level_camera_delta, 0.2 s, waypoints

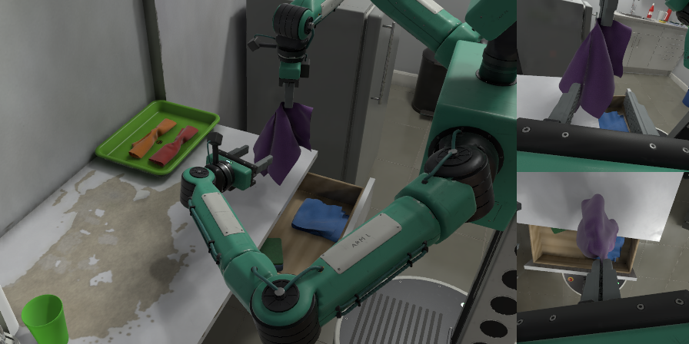R 82 663 1118, 0 100 1, 11 -1 99, 2. L 0 733 987, 58 17 79, 81 0 -59, 60. Base. Camera 1692, 0 62 78, 100 -1 0

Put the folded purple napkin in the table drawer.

R500499501500516500502 B500500500
